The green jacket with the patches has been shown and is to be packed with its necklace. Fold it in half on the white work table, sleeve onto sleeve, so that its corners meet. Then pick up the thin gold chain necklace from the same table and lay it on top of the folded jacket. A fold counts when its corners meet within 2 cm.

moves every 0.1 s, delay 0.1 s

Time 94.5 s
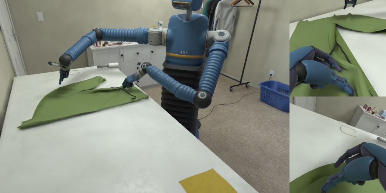C527 R338653612466594497490500599030t516509644i515574642m506534579r491532571e400578701 L468667620473586543584500554026t516488644i515429642m506466581r491469570e593648529

L492490523e478507518
L496485518e482505516
L500479513
L507471507
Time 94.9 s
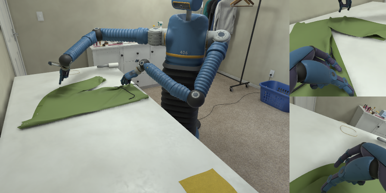C527 R338653612466594497490500599030t516509644i515574642m506534579r491532571e400578701 L464663629473586542584500554026t516488644i515429642m506466581r491469570e585650535

L513467502
L517469497e497488492
L519476495
L517485494
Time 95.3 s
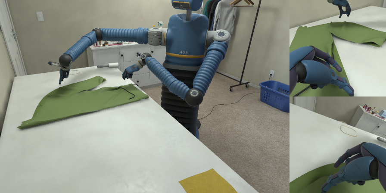C527 R338653612466594497490500599030t516509644i515574642m506534579r491532571e400578701 L468651630473586542584500554026t516488644i515429642m506466581r491469570e583646534

L512493496
L506496499
L502498500
hold
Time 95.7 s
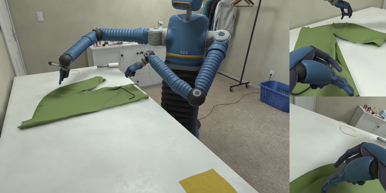C527 R338653612466594497490500599030t516509644i515574642m506534579r491532571e400578702 L473647628473586542584500554026t516488644i515429642m506466581r491469570e585645532

hold
hold
R502502499500502498500t499503500i500496500
R502508498500505496500t499505500i500495500
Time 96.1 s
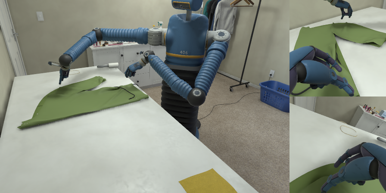C527 R338653612466594497490500599030t516509644i515574642m506534579r491532571e400578701 L473647628473586542584500554026t516488644i515429642m506466581r491469570e585645531

R501514497500507494500t499505500i500495500
R501518497499509492500t498505500i500495500
R501517497499509492500t499503500r500500499
R501514498500508493500t499505501i501496499m501499498r500500497
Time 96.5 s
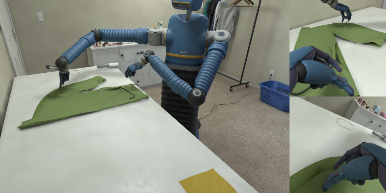C527 R339661610475597500501501600022t516514644i515567642m506535579r491532571e399578696 L473648628473586542584500554026t516488644i515429642m506466581r491469570e585645531

R502510499500505495500t499500500i500499500m501499501r500499500
R502507500500503497500t499501500i500501500r500500501
R501503501m500499502
hold
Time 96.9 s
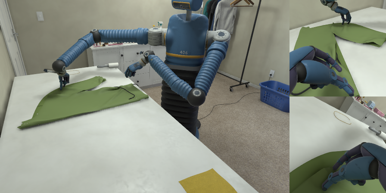C527 R339666610481598501508500600020t517515645i515566642m507535579r491531570e398579691 L473647628473586542584500554026t516488644i515429642m506466581r491469570e585645531

Rt498504500i500495499m500499501
Rt499511501i501488497m500499497r500500497
Rt499518501i502483495m500500496r500500496
Rt499514500i501489497m500500496r500500496
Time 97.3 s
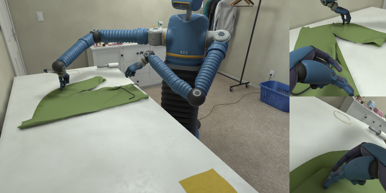C527 R339666610481598501508500600010t517522645i516557640m506535578r491532569e398579691 L473647628473586542584500554026t516488644i515429642m506466581r491469570e585645531

Rt499506499i500497500m501500496r500501496
R501498500t498501499i499501502m501500496r500501496
R501499500t498500499i499501502m500500496r500501497
R501501501t498500499m500500496r500501497
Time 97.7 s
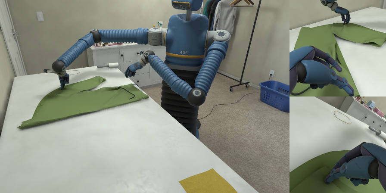C527 R339666610481598501508500600001t517529645i516552640m507537575r491533563e398579691 L473647628473586542584500554026t516488644i515429642m506466581r491469570e585645532

R502501501t498493499i499510502m500499503r500499507
R502501500t499489500i500513502m500498504r500499507
R501499500i500511501r500499507
Rt499494500i500505500
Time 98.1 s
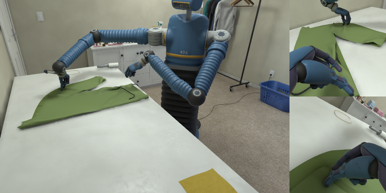C527 R339667610481598502508500600014t516521645i515563642m506536576r491532569e398580691 L473647628473586542584500554026t516488644i515429642m506466581r491469570e585645532

Rt498496500m500500502
Rm500500502
hold
R502499500t498498499m501500502
R502500500t499500499i500499500m501499503
Rt499504500i500496500
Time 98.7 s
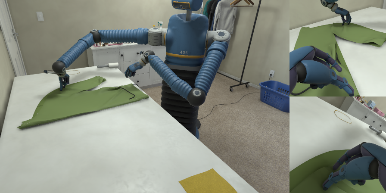C527 R339667610481598501508500600019t516516645i515566642m506536578r491532571e398580690 L473647628473586542584500554026t516488644i515429642m506466581r491469570e585645532

R501499501t499505500
Rt498505500i499496500
Rt498505500i499496500
Rt498505500i500495500
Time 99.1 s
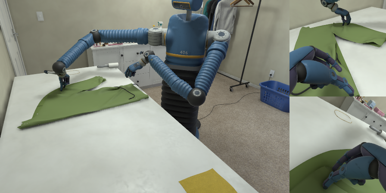C527 R339668610481598501508500600015t517519644i515562642m507535578r491532571e398580690 L473647628473586542584500554026t516488644i515429642m506466581r491469570e585645532

Rt498505500i500495500
Rt498505500i500495500
Rt498505500i500495500
Ri500494500
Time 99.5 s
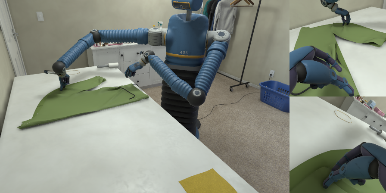C527 R339668610481598501508500600011t517520645i515557642m507535578r491532571e398580690 L473647628473586542584500554026t516488644i515429642m506466581r491469570e585645532

Rt498505500i500494500
Ri500494500
Rt498505500i500493500
Ri500493499
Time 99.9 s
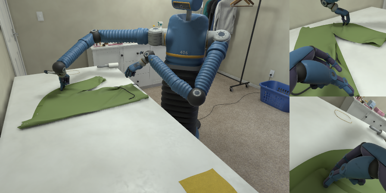C527 R339668610481598501508500600007t517521645i515551643m507536579r491532571e398580690 L473647628473586542584500554026t516488644i515429642m506466581r491469570e585645532

Ri501492499
hold
hold
hold
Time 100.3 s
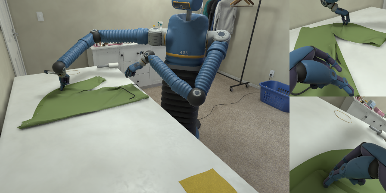C527 R339668610481598501508500600004t517521645i515544643m507536579r491532571e398580690 L473647628473586542584500554026t516488644i515429642m506466581r491469570e585645532

Rt498511500i502488494m500499501r500500499
Rt500529498i506473484m500499498r500500496
Rt501546493i509462472m500500496
Rt502549491i510460469m500500496r500500496
Rt502549491i510460470m500500496r500501496
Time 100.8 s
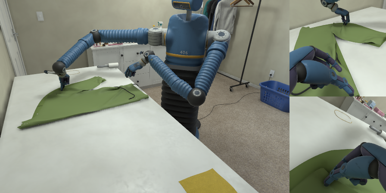C527 R339668610481598501508500600000t517525644i515542642m506536576r491532567e398580691 L473647628473586542584500554026t516488644i515429642m506466581r491469570e585645532

Rm500500496
Rr500501497
Rm500500496r500501497
Rr500501497
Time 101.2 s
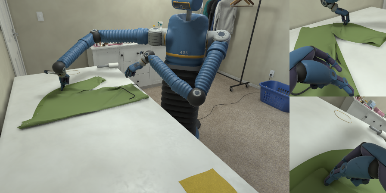C527 R339668610481598501508500600000t517526645i515542642m506537574r491533562e398580690 L473647628473586542584500554026t516488644i515429642m506466581r491469570e585645532

Rm500500496r500501497
R501497500r500501497
R500495501m500500496r499502498
R498494502
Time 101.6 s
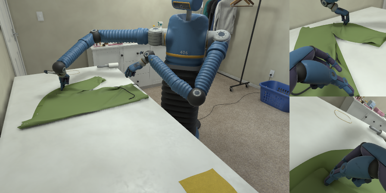C527 R339667610481598501508500600000t517526645i515543642m506538571r491535558e398580690 L473648628473586542584500554026t516488644i515429642m506466581r491469570e585645532

R496493502
R493494503m500500497
R491496504
R490498505
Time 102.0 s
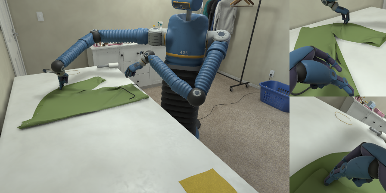C527 R336666611482598501508500600000t517526645i515543642m506538570r490536558e398580691 L473647628473586542584500554026t516488644i515429642m506466581r491469570e585645532

R489498505
R489498505
R490498504
R492498504
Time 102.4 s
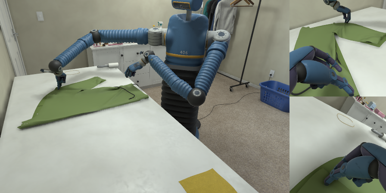C527 R332666613482598502508500600000t517526645i515543642m506539569r490536558e397580690 L473647628473586542584500554026t516488644i515429642m506466581r491469570e585645532

R494498503
R497499502
hold
hold
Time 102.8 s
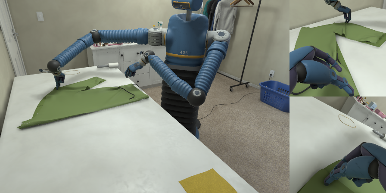C527 R329667613482598501508500600000t517526645i515543642m506539569r490536558e397580690 L473647628473586542584500554026t516488644i515429642m506466581r491469570e585645531

R501497501
hold
Rt501542493i508465475m501498499r500499501
Rt499523498i503486489m500499502r501498506
Rt498503500i500510498m500498506r501496509
Rt497497500i497516500m500497510r500498507
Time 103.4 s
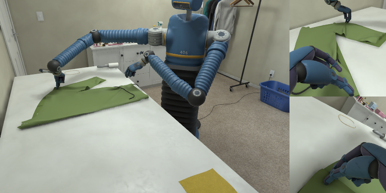C527 R329666613481598501508500600000t518527645i520545642m506538570r491534562e397580690 L473647628473586542584500554026t516488644i515429642m506466581r491469570e585645532

Rt497494500i495516501m500496507r500499507
Ri497510501m500498506r500499504
Rt498499499i499502500
Ri500498500
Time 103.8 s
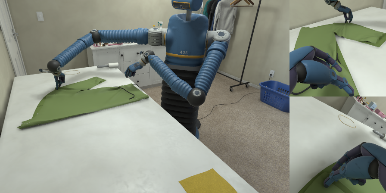C527 R329667613481598501508500600011t516522645i514562642m506534577r491531570e397580690 L473647628473586542584500554026t516488644i515429642m506466581r491469570e585645532

R502494501t499501500
R503488502t499499500i501499500
R507482505500498501500t499495500i500504500
R512479509499496502500t499492500i500507500
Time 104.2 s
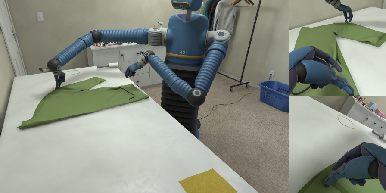C527 R330664614481598501508500600011t516522645i515561642m506534578r491531570e398580691 L473648628473586542584500554026t516488644i515429642m506466581r491469570e585645531

R519478515498492504500t499490500i500510500
R525479520497487506500t498489499i500510500
R531482525497485507500t498489499i500510500
R536486529497485507500e520496554
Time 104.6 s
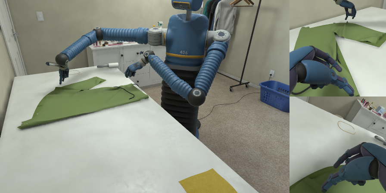C527 R337656620475597495493503600028t516510644i515573642m506534579r491531570e401577705 L473647628473586542584500554026t516488644i515429642m506466581r491469570e585645531

R539489532497485507500
R541492533497485507500
R542495535497485506500
R543497535497485506500e535492552
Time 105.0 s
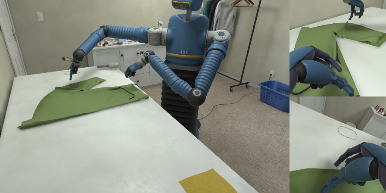C527 R353652633466593485471505595036t515505644i515578642m506534580r491531570e412575729 L473647628473586542584500554026t516488644i515429642m506466581r491469570e585645531

R543499535497486506500e538491551
R543501534497486506500e541491549
R541503534497485507500
R541506535497485507500
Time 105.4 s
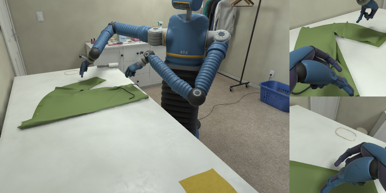C527 R370652647462589473451505587036t515505644i515578642m506534580r491531570e428570751 L473648628473586543584500554026t516488644i515429642m506466581r491469570e585645531

R540508533496485507500
R537511530496485507500e549485539
R531513527497485506500e545490532
R525513523497486506500
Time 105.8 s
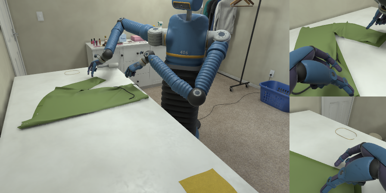C527 R386657660460583461432503574036t515505644i515578642m506534580r491531570e448563769 L473647628473586542584500554026t516488644i515429642m506466581r491469570e585645531

R520513517497488505500
R515514512498491504500
R510513508499494502500
R506511505
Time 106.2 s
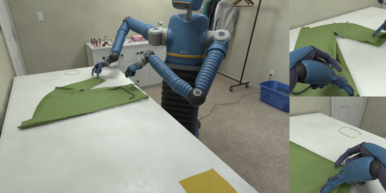C527 R393663666462579452422500562036t515505644i515578642m506534580r491531570e462562778 L473647628473586542584500554026t516488644i515429642m506466581r491469570e585645532

R503507503
hold
R501499500
hold
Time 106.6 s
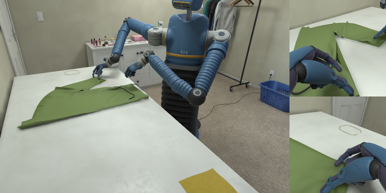C527 R394666667463579451421500561036t515505644i515578642m506534580r491531570e463563779 L473647628473586542584500554026t516488644i515429642m506466581r491469570e585645532

hold
hold
hold
R500499500
R500499500500500501500
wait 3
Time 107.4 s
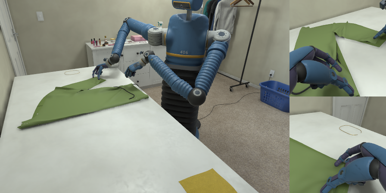C527 R394666666462579451421500561036t515505644i515578642m506534580r491531570e463564779 L473647628473586542584500554026t516488644i515429642m506466581r491469570e585645531

R501499500
R501501500
R501501500
R501501501
R501501501
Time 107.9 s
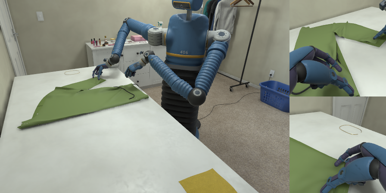C527 R394667666462579451421500561036t515505644i515578642m506534580r491531570e462564779 L473647628473586542584500554026t516488644i515429642m506466581r491469570e585645531

R501501500
R501501500
R501502501
R501502501t499500499
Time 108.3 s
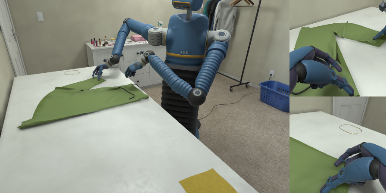C527 R394668666462579451421500561037t516505644i515578642m506534580r491531570e462565779 L473647628473586542584500554026t516488644i515429642m506466581r491469570e585645531

R501498500t498500499
hold
hold
Rt497499500
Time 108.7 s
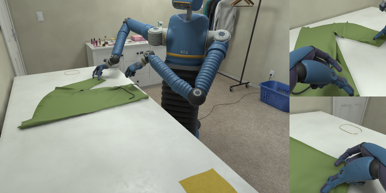C527 R394668666462579451421500561036t516505644i515578642m506534580r491531570e462565779 L473648628473586542584500554026t516488644i515429642m506466581r491469570e585645532

Rt497499499
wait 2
R501499501
R501499502
R502500504t497498499i499500499
R503500506
R504499507i499500500
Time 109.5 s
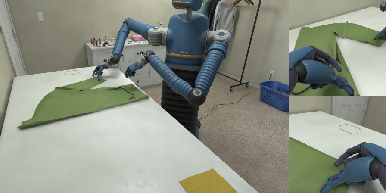C527 R394668667462579451421500561036t516505643i515578642m506534580r491531570e462565779 L473647628473586542584500554026t516488644i515429642m506466581r491469570e585645532

R505499508
R505499509t496499499
R505499509
R504499509i500501500
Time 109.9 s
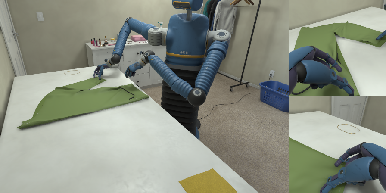C527 R395668670462579451421500561036t516505643i514577642m506534580r491531570e466564780 L473647628473586542584500554026t516488644i515429642m506466581r491469570e585645532

R504499508
hold
Rt496498499
hold
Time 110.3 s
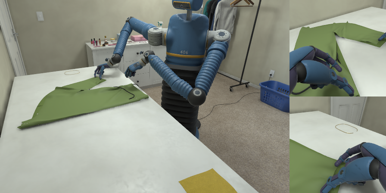C527 R396668672462579451421500561037t515504643i515578642m506534580r491531570e468562782 L473647628473586542584500554026t516488644i515429642m506466581r491469570e585645532

hold
R501495501
R501491500t497501500i500499501
R501491497501500499500t500505500i501495500
R502493494502500498500t501509501i500492500
R501495492503500498500t501511501
